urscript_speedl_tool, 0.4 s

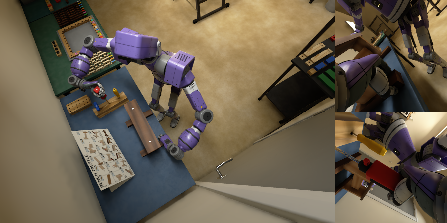R -513 1037 530, 53 3 -85, 85 -4 53, 1, tips 13 38 121, 21 59 123, 4 50 124, -12 51 120. L -102 1288 265, -28 96 6, 48 20 -85, 38, tips 14 -20 124, 18 -73 125, 4 -74 125, -12 -75 121. Base. Camera 2111, -6 93 36, 100 6 0

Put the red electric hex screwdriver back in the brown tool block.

speedl(in_tool([0.038, 0.001, 0.001, 0.00, 0.01, 0.00]), a=5) # right
rq_move(255) # right
set_thumb([0.000, 0.000, 0.000]) # right
set_index([0.000, 0.000, 0.000]) # right
set_middle([0.000, 0.000, 0.000]) # right
set_ring([0.000, 0.000, 0.000]) # right
speedl(in_tool([0.000, 0.000, 0.000, 0.00, 0.00, 0.00]), a=5) # left
rq_move(193) # left
set_thumb([0.000, 0.000, 0.000]) # left
set_index([0.000, 0.000, 0.000]) # left
set_middle([0.000, 0.000, 0.000]) # left
set_ring([0.000, 0.000, 0.000]) # left
set_base([0.000, 0.000, 0.000])
